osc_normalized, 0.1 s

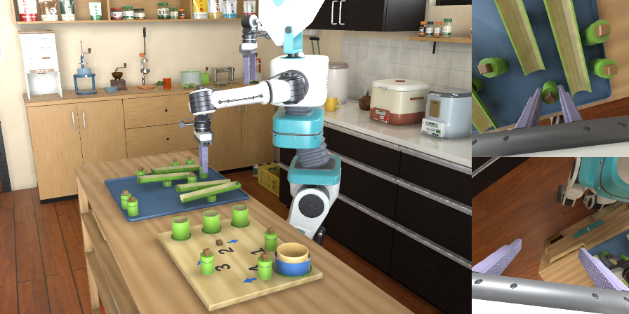R 299 -270 374, 0 0 -100, 0 100 0, 128. L 424 92 43, 0 0 -100, 50 -87 0, 34. Base. Camera -137 1858 656, 22 -93 -29, -97 -23 -1

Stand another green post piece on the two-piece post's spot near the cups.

[0.000, 0.000, 0.000, 0.000, 0.000, 0.000, -1.00, -0.014, 0.037, 0.099, 0.000, 0.000, -0.007, 0.58, 0.000, 0.000, 0.000]
